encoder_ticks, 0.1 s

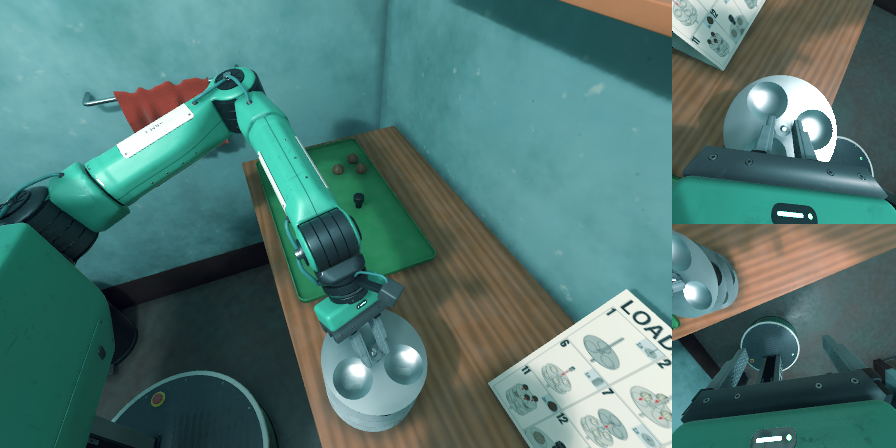R joints 124 51 -96 118 -62 98 -112, 451 -218 302, 0 0 -100, 0 -100 0, 110. L joints 106 31 -102 107 -86 52 14, 589 -5 175, 24 -47 -85, -89 -46 1, 25. Torso joints 525. Base. Camera 517 -195 706, 7 66 -74, 99 -16 -4
3458,2630,953,3392,1345,3161,771,110,3249,2403,890,3262,1075,2636,2208,25,525,0,0,2048

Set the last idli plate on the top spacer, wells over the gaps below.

3458,2631,953,3392,1345,3161,771,110,3249,2403,890,3264,1073,2635,2209,37,525,0,0,2048
